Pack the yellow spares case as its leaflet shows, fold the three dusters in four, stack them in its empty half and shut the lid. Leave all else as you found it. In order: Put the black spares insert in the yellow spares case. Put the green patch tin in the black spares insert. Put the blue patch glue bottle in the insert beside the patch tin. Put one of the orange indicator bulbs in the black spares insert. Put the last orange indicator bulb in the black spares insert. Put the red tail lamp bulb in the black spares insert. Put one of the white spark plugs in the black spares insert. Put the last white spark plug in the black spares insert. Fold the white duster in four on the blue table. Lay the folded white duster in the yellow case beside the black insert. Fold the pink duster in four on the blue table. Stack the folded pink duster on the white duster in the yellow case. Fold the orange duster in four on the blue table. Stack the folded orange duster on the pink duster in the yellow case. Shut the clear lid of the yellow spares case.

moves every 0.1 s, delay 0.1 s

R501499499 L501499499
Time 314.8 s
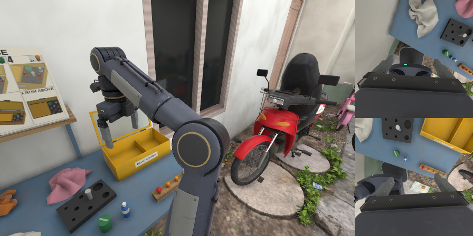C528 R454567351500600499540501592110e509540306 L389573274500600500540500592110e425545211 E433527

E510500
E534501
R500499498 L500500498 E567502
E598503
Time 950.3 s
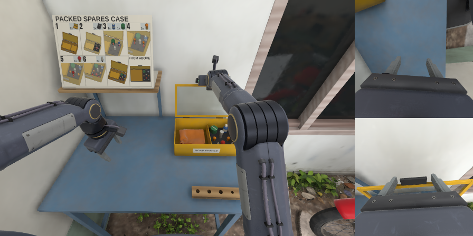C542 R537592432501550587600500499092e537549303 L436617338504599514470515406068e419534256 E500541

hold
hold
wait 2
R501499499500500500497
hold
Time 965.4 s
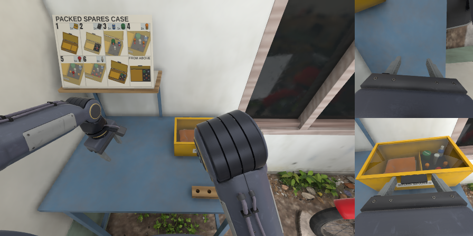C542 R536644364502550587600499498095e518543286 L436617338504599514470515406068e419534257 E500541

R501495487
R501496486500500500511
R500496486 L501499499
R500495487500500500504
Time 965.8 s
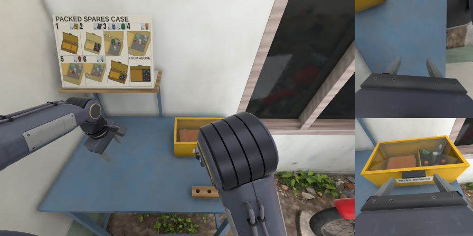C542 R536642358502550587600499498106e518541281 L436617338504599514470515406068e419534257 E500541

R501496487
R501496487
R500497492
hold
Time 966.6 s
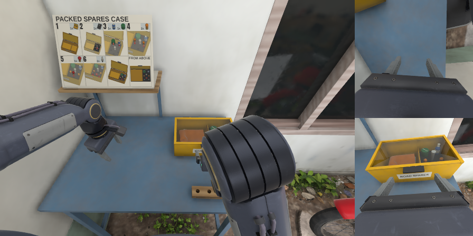C542 R536641353502550586600499498110e519539278 L436617338504599514470515406068e419534257 E500541

R503492497498500501500
R505487496496500500500
R506484495494499500500
R507484495494500500500
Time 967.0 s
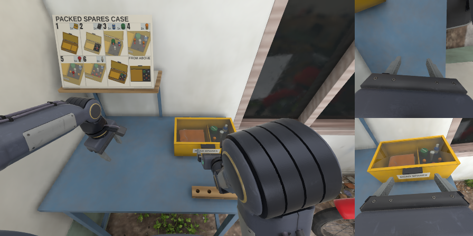C542 R537636352501555583600500499110e528534269 L436617338505599514470515406068e419534257 E500541

R507484494494500500500
R506483495494500500500
R507483495494500500500
R507484494494500500500
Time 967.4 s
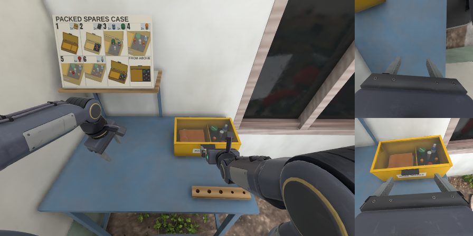C542 R540629350501563578600500499110e538530257 L436617338504599514470515406068e419534257 E500541

R508483494494500500500
R511485494494500500500
R515485494493500500500
R518486495493500500500
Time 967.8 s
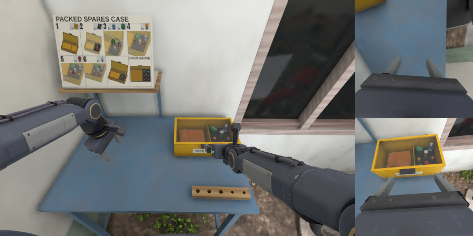C542 R545622348500571571600501499110e545529247 L436617338504599514470515406068e419534257 E500541

R518486495494500500500
R518486494494501500500
R517486493493501500500
R517486494493500499500
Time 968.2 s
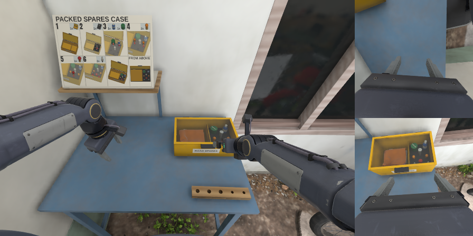C542 R552616345500577563600501499110e551529242 L436617338504599514470515406068e419534257 E500541

R518486494494500499500
R518486494494500500500
R518485494493500500500
R518485494493500500500e496499500
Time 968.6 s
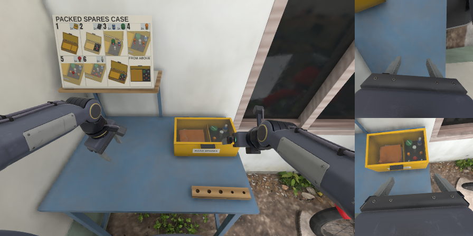C542 R560610343500583555600501499110e554530239 L436617338504599514470515406068e418534257 E500541

R517486494493501500500e491499502
R513490495495501500500e492499502
R509493496497500500500e494499502
R504496498
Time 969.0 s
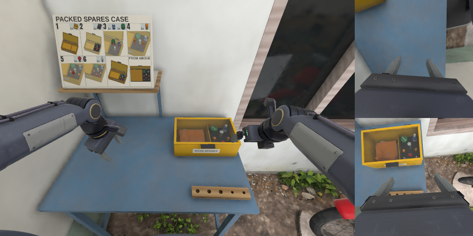C542 R566605341500587549600501499110e551529240 L436617338504599514470515406068e418534257 E500541

hold
hold
hold
hold
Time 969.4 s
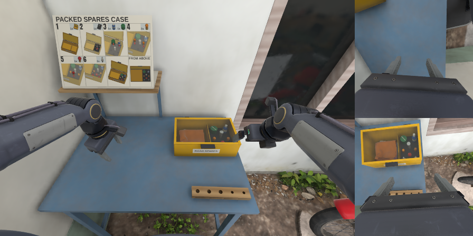C542 R566605341500587548600501499110e551529240 L436618338504599514470515406068e418534257 E500541

hold
hold
hold
hold
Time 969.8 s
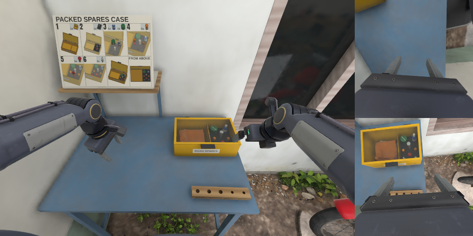C542 R566605341500587549600501499110e551529240 L436618338504599514470515406068e418534257 E500541

done
